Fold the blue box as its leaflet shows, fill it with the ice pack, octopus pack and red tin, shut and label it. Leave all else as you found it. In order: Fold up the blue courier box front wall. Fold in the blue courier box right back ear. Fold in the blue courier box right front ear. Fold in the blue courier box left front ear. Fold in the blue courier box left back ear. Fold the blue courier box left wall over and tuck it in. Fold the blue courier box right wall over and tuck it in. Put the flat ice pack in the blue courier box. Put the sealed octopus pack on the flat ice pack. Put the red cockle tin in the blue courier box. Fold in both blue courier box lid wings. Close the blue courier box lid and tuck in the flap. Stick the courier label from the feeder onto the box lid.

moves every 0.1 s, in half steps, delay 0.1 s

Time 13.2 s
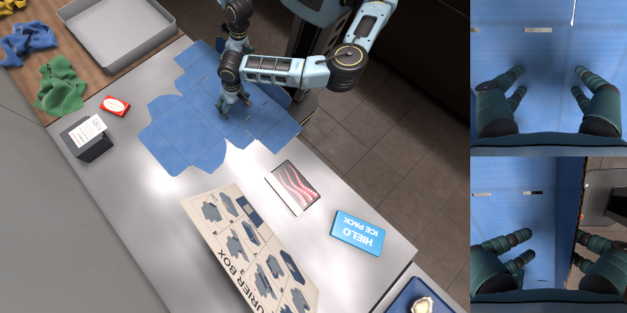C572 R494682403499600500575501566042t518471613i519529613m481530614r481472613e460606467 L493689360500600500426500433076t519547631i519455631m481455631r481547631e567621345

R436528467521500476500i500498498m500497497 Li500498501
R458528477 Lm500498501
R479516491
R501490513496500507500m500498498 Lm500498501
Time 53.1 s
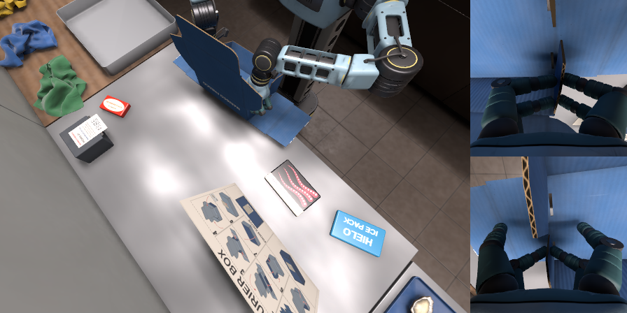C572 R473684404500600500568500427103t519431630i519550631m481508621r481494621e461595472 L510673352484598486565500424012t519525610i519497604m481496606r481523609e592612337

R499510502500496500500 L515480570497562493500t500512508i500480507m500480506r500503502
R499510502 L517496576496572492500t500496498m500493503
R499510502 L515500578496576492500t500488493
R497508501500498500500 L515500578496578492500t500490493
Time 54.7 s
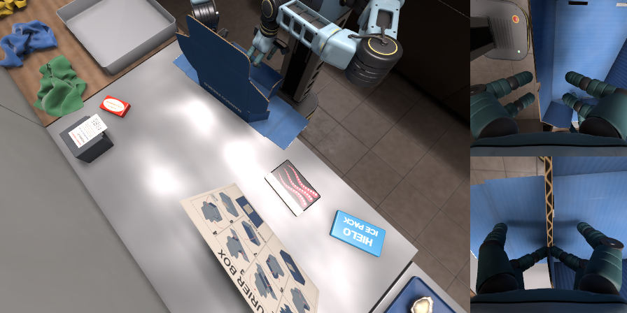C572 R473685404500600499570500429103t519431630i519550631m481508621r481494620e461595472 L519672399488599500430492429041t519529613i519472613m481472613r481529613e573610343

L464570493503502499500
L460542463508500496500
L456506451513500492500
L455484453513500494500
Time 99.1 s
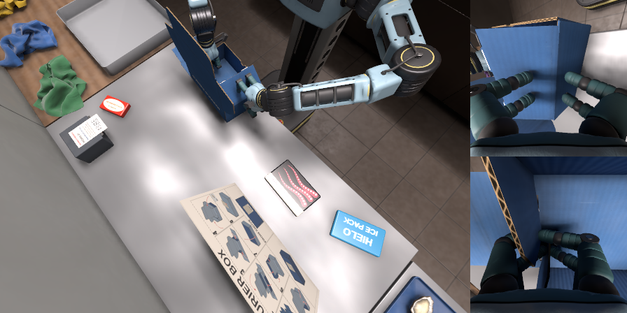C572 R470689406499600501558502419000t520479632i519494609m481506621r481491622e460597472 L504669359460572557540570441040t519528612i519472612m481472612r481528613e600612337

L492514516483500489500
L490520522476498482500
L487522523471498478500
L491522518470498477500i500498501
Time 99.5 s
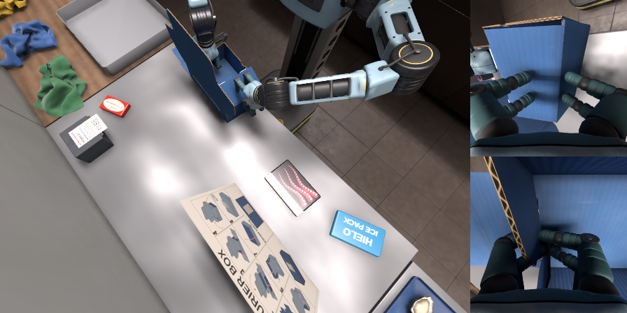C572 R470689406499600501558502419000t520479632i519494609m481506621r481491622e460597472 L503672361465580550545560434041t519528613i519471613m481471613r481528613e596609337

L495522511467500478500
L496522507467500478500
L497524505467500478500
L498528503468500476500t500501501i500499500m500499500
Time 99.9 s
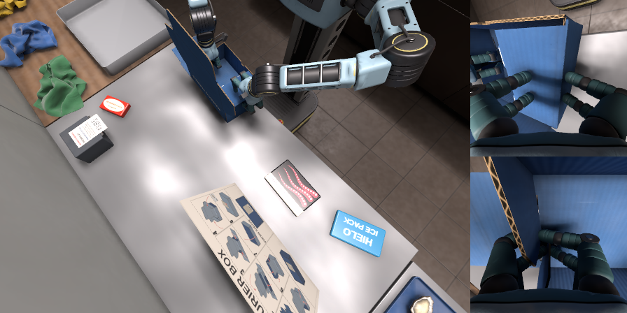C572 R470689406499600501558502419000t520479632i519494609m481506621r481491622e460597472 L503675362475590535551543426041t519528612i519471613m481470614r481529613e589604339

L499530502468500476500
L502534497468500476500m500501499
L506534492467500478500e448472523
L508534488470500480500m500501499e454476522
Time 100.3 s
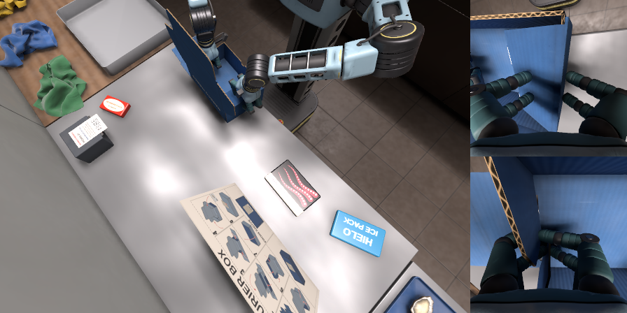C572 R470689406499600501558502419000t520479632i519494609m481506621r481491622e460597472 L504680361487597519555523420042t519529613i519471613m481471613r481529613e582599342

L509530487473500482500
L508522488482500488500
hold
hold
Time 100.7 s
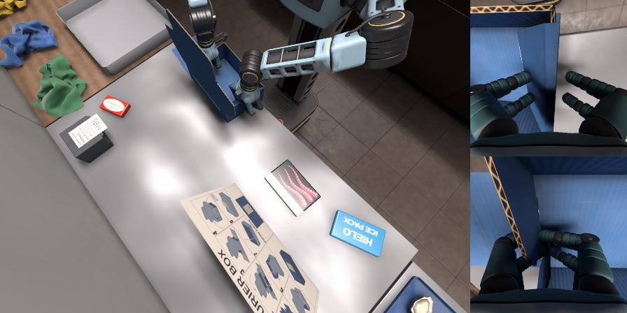C572 R470689406499600501558501419000t520479632i519494609m481506621r481491622e461597472 L505683359494600508557510418042t519529613i519471613m481472613r481529613e577597345

Li500499500
hold
hold
R496520507498498499500t500492502 L500506500498500499500t500491496r500492496
R496520507501498496500 L500510500498500496500i500499500
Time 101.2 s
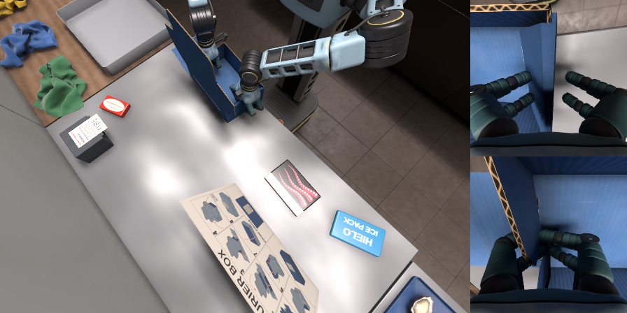C572 R470689406499600501558502419000t520479632i519494609m481506621r481491622e461597472 L505684359494600507557509418042t519529613i519471613m481472613r481529613e577597345

R496520507502498494500 L500512500496500495500i500499500r500492496
R494520506502498494500 L500512500496500495500t500493498i500500501r500492498e491512499
R494520506502498494500 L502512501496500495500i500500501e495516497
R494520506503500492500t500495501 L503512499t500495500i500500501r500495500e496520495
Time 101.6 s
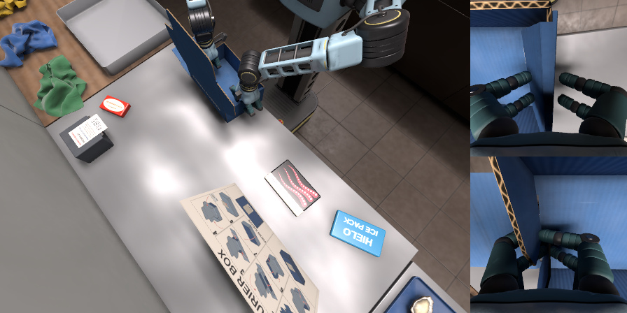C572 R470689406502600503559502419000t519480632i519494609m481506621r481491622e460598471 L506685359496600505557506418031t519519609i519471613m481472613r481519609e575598345

L503514499496498495500t500495500i500501500r500495500e495516497
L501514498t500495500i500500499r500495500
R497518505 L500514500496498495500t500499499i500503499m500503499r500499499
L502514501496500495500t500497497i500511496m500511496r500494495
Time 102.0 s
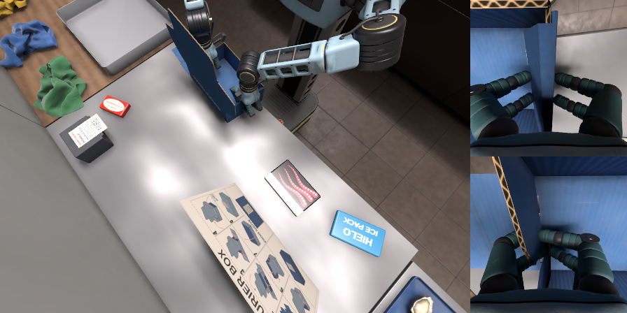C572 R470689406504600505558502419000t519480631i519494609m481506621r481492622e460599471 L506687359498600504557504418025t519513609i519471613m481472613r481513609e575599345

L502514501496500495500t500494494i500519491m500519490r500488490
L502512501495500497500t500491492i500521488m500521487r500485487
Li500518490m500518490r500486489
Lt500492494i500515492m500515492r500487490
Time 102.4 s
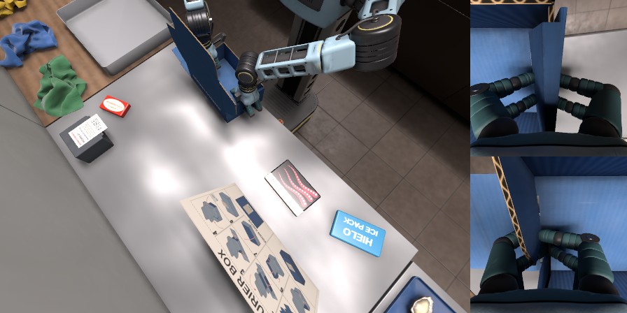C572 R470689406504600505558502419000t519480631i519494609m481506621r481492622e460599471 L506688359500600501558501418016t519511606i519479610m481479609r481511606e573600345

Lt500494496i500512495m500512495
R496518507497498498500 L498504503t500496497i500506498m500507498r500491494
Lt500499499i500501501m500501501r500495497
Lt500500499i500498502m500499502r500497499
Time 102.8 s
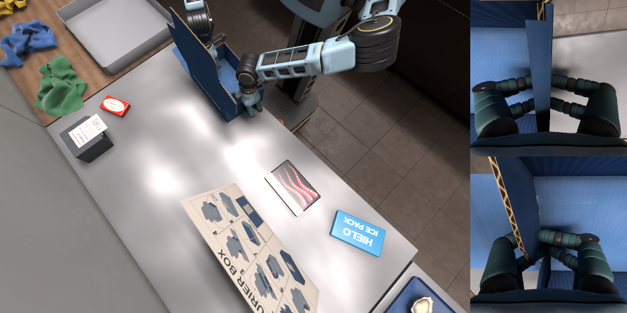C572 R470689406504600505559502419000t519479631i519494609m481506621r481491622e460599471 L507689358501600501558500418005t519507604i519486607m481486607r481507603e573600345

Lt500501501i500497503m500497502r500498500
L497502505t500501501i500496502m500497502r500499500
Lt500496500i500500496m500501497r500494499
Lt500494500i500503494m500501497r500493499
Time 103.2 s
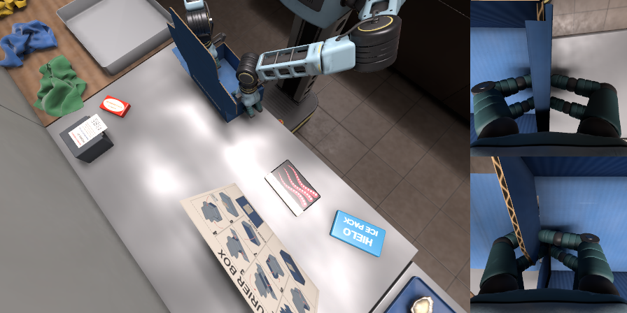C572 R470689406504600505559502419000t519479631i519494609m481506621r481491622e460599471 L507689358500600501558500418009t519508605i519483610m481483609r481507604e573600345

R495516504t500497501i500497498m500494497r500507497 L497504505t500493499i500506493m500506494r500492498
R497512505t500499500i500499499m500498499r500502499 L497516508t500492496i500510491m500511490r500488494
R496504507i500501500m500501500r500499500 L499528509t500493495i500511491m500513489
R491494511t500497501i500504500m500504500r500496499 L498524511t500493496m500512490r500489494
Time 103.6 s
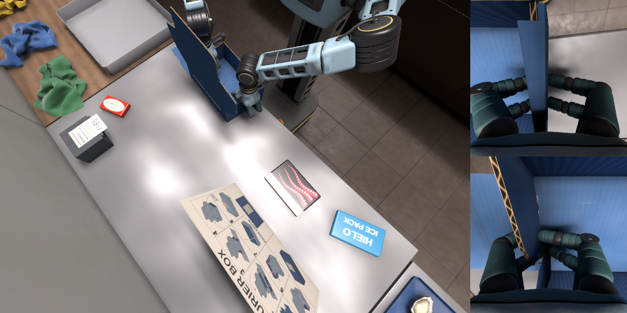C572 R470689407504600505559502419000t519479631i519494609m481506621r481491622e460599472 L507689358500600501558500418003t519504605i519484606m481484606r481504603e573600345

R487480516t500495502i500506500m500506499r500495499 L498518511i500510493m500511492r500489494
R486458517t500477503i500525501m500519493r500482492 L497514508499500497500t500494497
R488436514t500472501i500530504m500523495r500479494
R493402503t500480499i500524504m500518495r500484494
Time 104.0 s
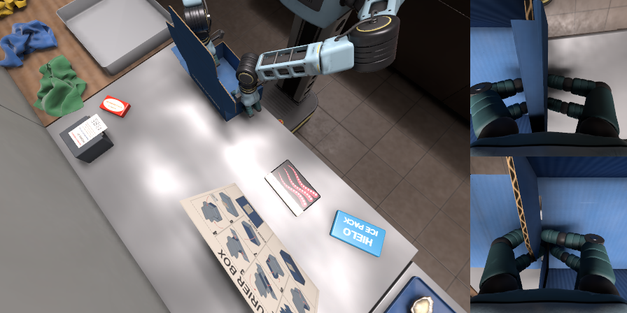C572 R468686409505600504559500419024t519466634i519507610m481517618r481481619e459597476 L507690359500600501558501418003t519503604i519484605m481484605r481503602e573600345

R493384503497502498500t500494497i500516502m500509496r500493496 L499514504499500497500
R486410543482506491500t500503498m500502497r500499497
R477458595468510483500t500506494r500501498
R471506640452514475500t500506490e485576745
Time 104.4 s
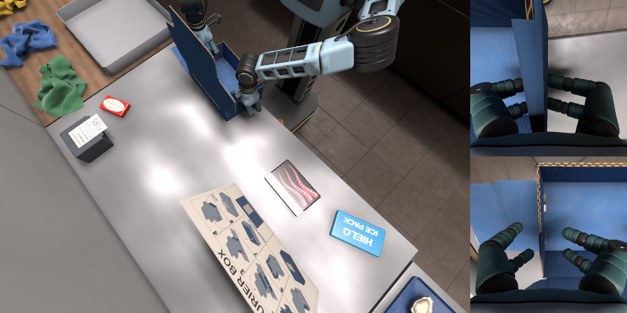C572 R467670412507600499558495418055t519455631i519527613m481529614r481470614e459592489 L507690359500600501558501419003t519503604i519484605m481484605r481503602e573600345

R470532660441516470500t500509487i500501500e518634779
R472542664434518466500t500512486e568668784
R471542669433520467500
R471538673433522467500
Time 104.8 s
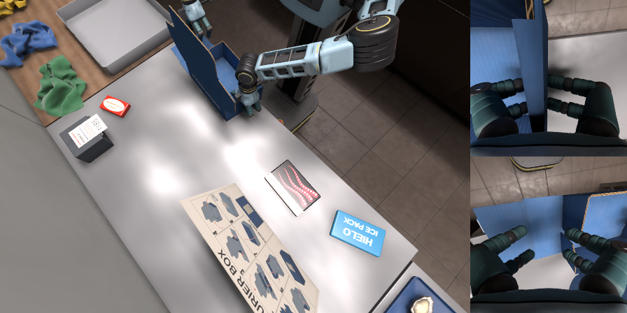C572 R462674435522592467547460421044t518468617i519528613m481529613r481471613e465615533 L506690359500600501558501419003t519503604i519484605m481484605r481503602e573600345

R471540673436522469500 L503514502
R468560652446518473500
R464588623458514479500e586530551
R460618581475508488500e507492504
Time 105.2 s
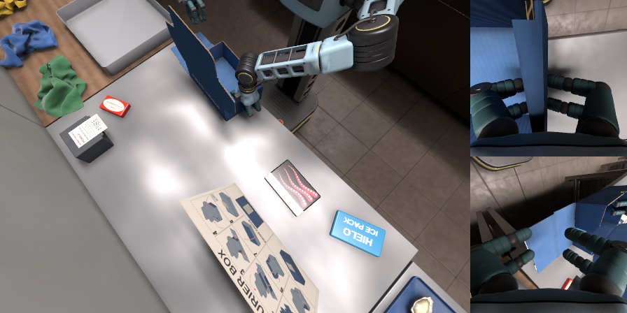C572 R458680460530571436530429436041t519471613i519528613m481529613r481471613e490629554 L506690359500600501558501419003t519503604i519484605m481484605r481503602e573600345

R458640549e445468471
R468652522e409462446
R482654505e397474427
R506630480500502500500e410492426
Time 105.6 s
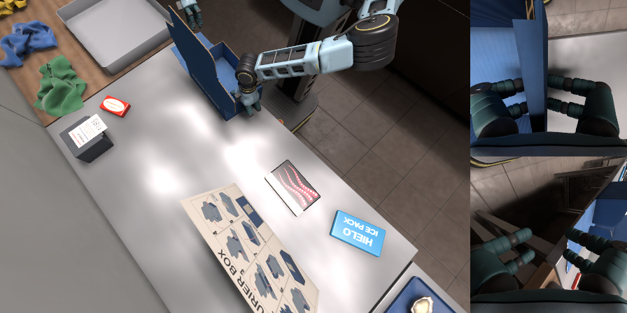C572 R452701467532563429525422442041t519471613i519528613m481529613r481471613e479624547 L506690359500600501558500419003t519503604i519484605m481484605r481503602e573600345

R527596456496502499500e433506431
R547558430491502496500e455516446
R560524417489500495500e471516464
R552474429489498495500
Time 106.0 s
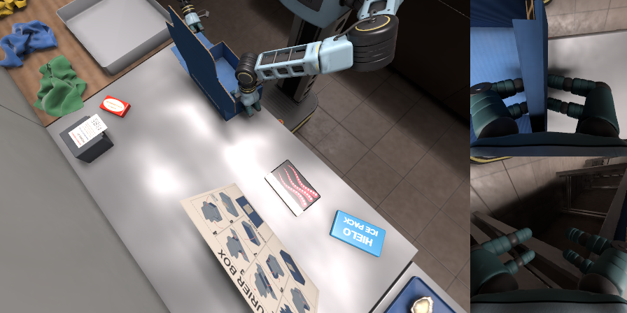C572 R456716460532560427524420445041t519471613i519528613m481529613r481471613e470625538 L506690359500600501558500419003t519503604i519484605m481484605r481503602e573600345

R535428451491496496500
R519394475494492498500
R513382484498486499500
R519380479498478499500
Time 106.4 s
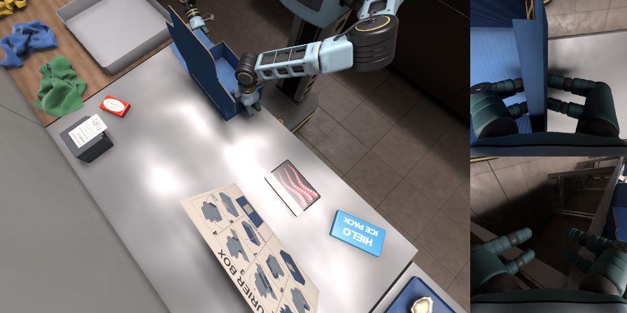C572 R461706453535556425524417449041t519471613i519528613m481529613r481471613e474623542 L506690359500600501558500419003t519503604i519484605m481484605r481503602e573600345

R522382467500472500500
R521392447500468500500m500500499
R512404428500470500500
R494424412m500500499
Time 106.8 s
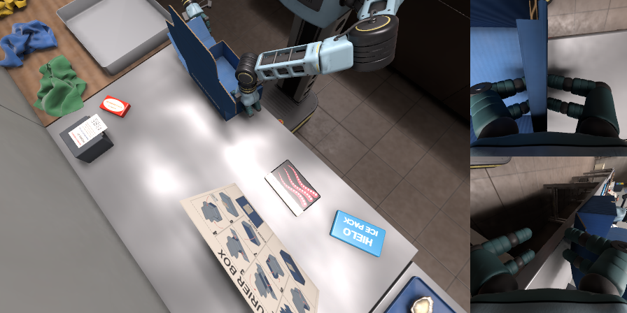C572 R464688447545556431531417453041t519471613i519528613m481529613r481471613e473622542 L506690359500600501558501419003t519503604i519484605m481484605r481503602e573600345

R481438403500490500500
R480442407503498502500
R486438416507502504500
R495436425509506508500
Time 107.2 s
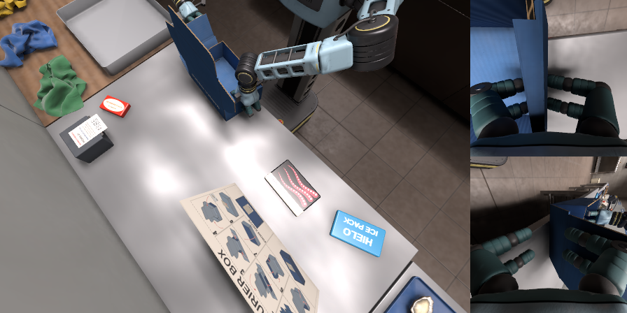C572 R462677433550557435534418454041t519471613i519528613m481528612r481471613e466621533 L506690359500600501558500419003t519503604i519484605m481484605r481503602e573600345

R505440428511506509500
R525452427511504509500m500501501e472478452 Le492506502
R543468425512502511500
R553486425517502511500i500501500
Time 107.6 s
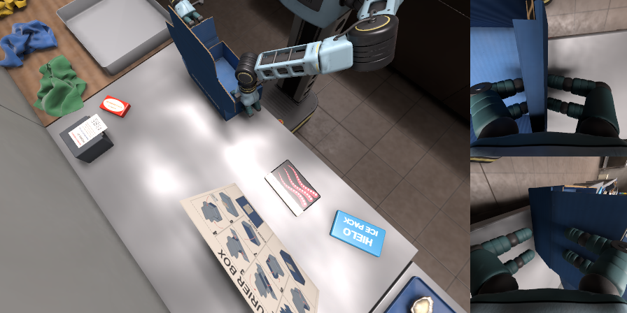C572 R463669421545563437537422449041t519471613i519528613m481528612r481471613e461619526 L506690359500600501558500419003t519503604i519484605m481484605r481503602e573600345

R555504429522502514500
R543518442525500519500
R533528457529500522500m500502501
R523530472532500524500m500503501
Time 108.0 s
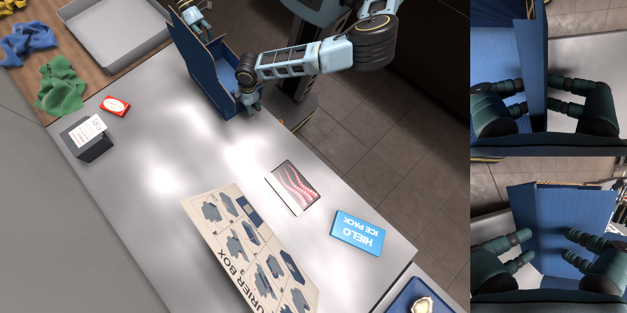C572 R470669411539573445543432440040t519471613i519528612m481527612r481471613e457615515 L506690359500600501558500419003t519503604i519484605m481484605r481503602e573600345

R514530483534500525500
R509528489535500526500m500503502
R509530489535500526500m500503501
R507532493535500526500i500501501
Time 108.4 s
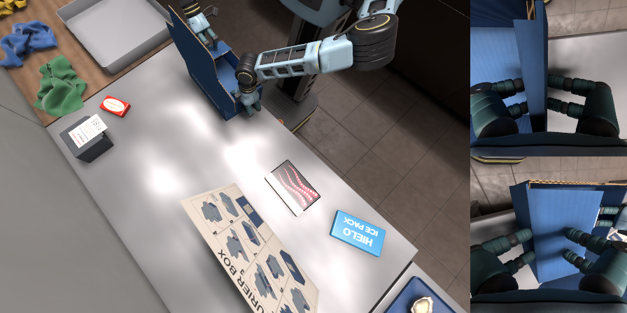C572 R471673409528587460550451429040t519472613i519528613m481529613r481472612e455610505 L506690359500600501558500419003t519503604i519484605m481484605r481503602e573600345

R506538494537500524500e499468422
R504542498537500524500
R499544502537500524500
R494542508532500524500r500499501
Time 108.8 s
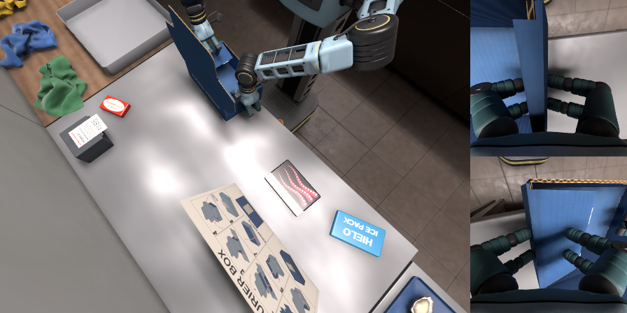C572 R471678409516596477555472422041t519471613i519529613m481529613r481471613e455605493 L506690359500600501558500419003t519503604i519484605m481484605r481503602e573600345

R490536515529500522500
R490526515m500501500
R492516512512500508500
hold
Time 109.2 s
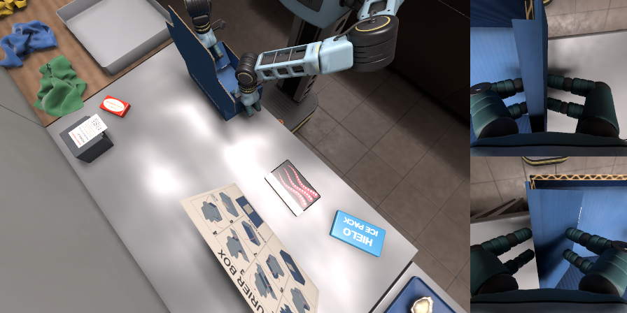C572 R470683411506599491558489419041t519471613i519529613m481529613r481471613e455603487 L506690359500600501558500419003t519503604i519484605m481484605r481503602e573600345

Rr500501499
hold
hold
R499508504503500499500t500509496m500501500r500508496
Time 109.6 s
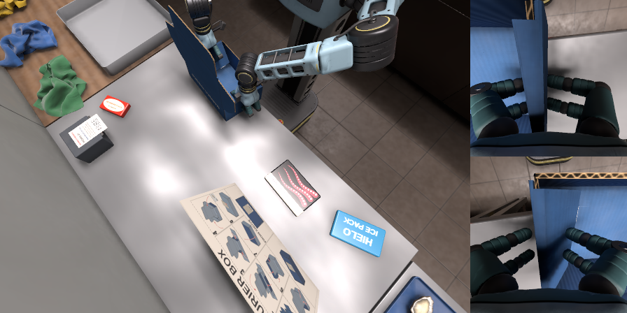C572 R470683411505600492558491419041t519471613i519529613m481529613r481471613e456603487 L506690359500600501558500419003t519503604i519484605m481484605r481503602e573600345

R498512506504500501500m500501500r500509496
R498514506506500502500m500500501r500509497
R496514507506500502500t500507499m500500501r500509499
R496514507506500502500m500500501r500505500
